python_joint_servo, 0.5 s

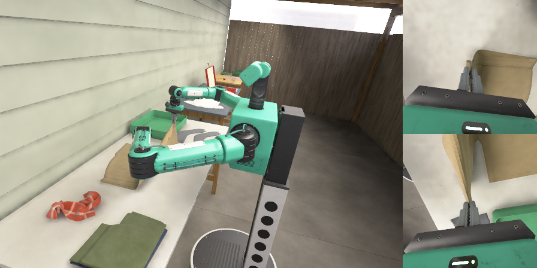R joints 90 51 -84 105 -88 96 -36, 573 -259 261, 0 0 -100, 100 1 0, 2. L joints 85 40 -95 104 84 -82 -26, 569 171 139, 0 -1 -100, 100 0 0, 5. Torso joints 668. Base. Camera 37 1145 845, 21 -89 -40, -96 -27 10
right.servo_j([1.579, 0.886, -1.465, 1.836, -1.538, 1.673, -0.628])
right.gripper.move(0.002)
left.servo_j([1.484, 0.705, -1.664, 1.814, 1.470, -1.433, -0.448])
left.gripper.move(0.005)
torso.move(0.668)
base.move(0.000, 0.000, 0.000)

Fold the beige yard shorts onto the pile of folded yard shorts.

right.servo_j([1.578, 0.876, -1.469, 1.824, -1.543, 1.677, -0.632])
right.gripper.move(0.001)
left.servo_j([1.482, 0.700, -1.665, 1.800, 1.472, -1.433, -0.456])
left.gripper.move(0.002)
base.move(0.039, 0.000, 0.000)
